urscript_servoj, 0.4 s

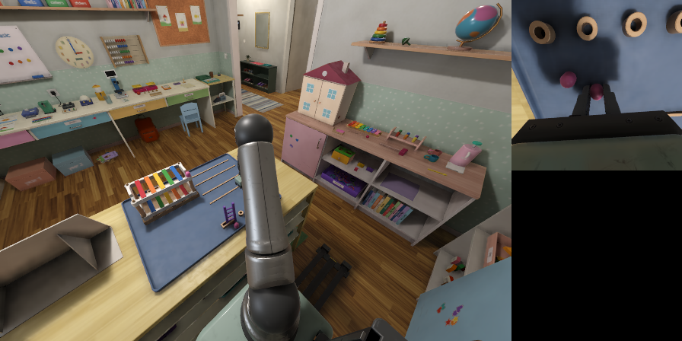R joints 34 44 1 99 -1 37 -32, 492 -293 21, 0 0 -100, 0 100 0, 21. Torso joints 564. Base. Camera -5 94 733, 55 -50 -67, -67 -74 0
servoj([0.5890, 0.7759, 0.0181, 1.7218, -0.0213, 0.6480, -0.5571])
rq_move(206)
set_torso([0.564])
set_base([0.000, 0.000, 0.0000])

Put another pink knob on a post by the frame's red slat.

servoj([0.5626, 0.6842, 0.0192, 1.7225, -0.0181, 0.7390, -0.5324])
rq_move(255)
